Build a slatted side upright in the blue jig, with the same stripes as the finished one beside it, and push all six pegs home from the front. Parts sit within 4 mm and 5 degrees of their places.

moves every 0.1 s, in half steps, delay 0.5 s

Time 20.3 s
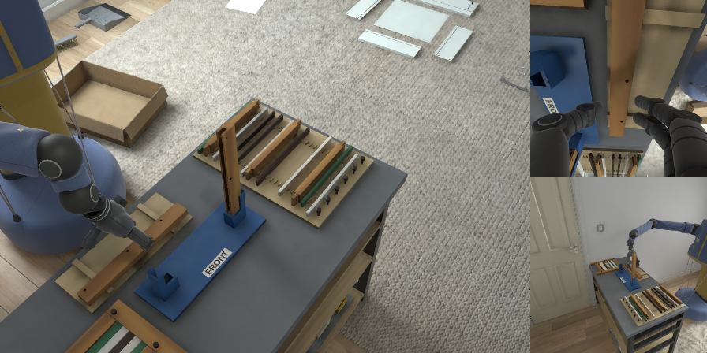C550 R419775434521594527420500561049t500464676i515535678m485536678e296677448

R498514504t500505500i500496500m500496500
Rt500505500i500496500m500496500
R500504506t500505500i500496500m500496500
Rt500505500i500496500m500496500
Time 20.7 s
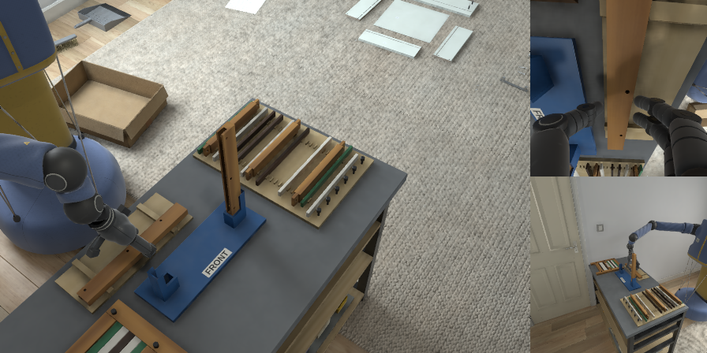C550 R419784434521594527420500561049t500464677i515535678m485536678e297682447

Rt500501500i500496500m500496500
R500502504i500501500m500501500
Rt500509497i500494498m500494498
Rt500519493i500487496m500488496
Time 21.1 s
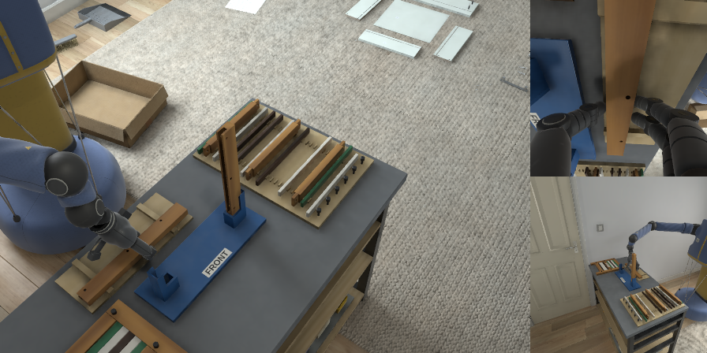C550 R419786434521594527420500561040t500469677i515531678m485532678e297684447

Rt500525491i500481495m500482495
Ri500482495
hold
R498500504i500481495
hold
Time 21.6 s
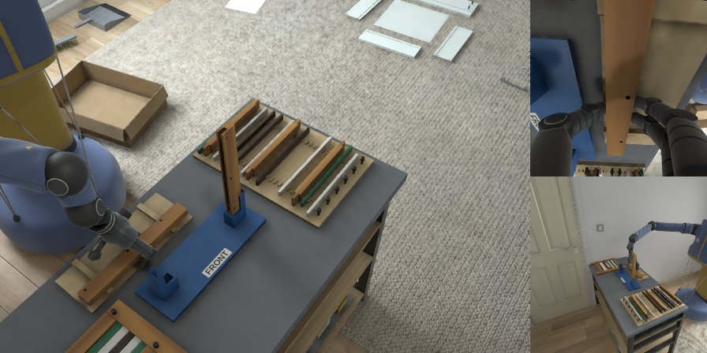C550 R419786434521594527420500561036t500471676i515530678m485530677e297684447

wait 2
R500488504
R500474504
R498460504
R498454504
R500456504
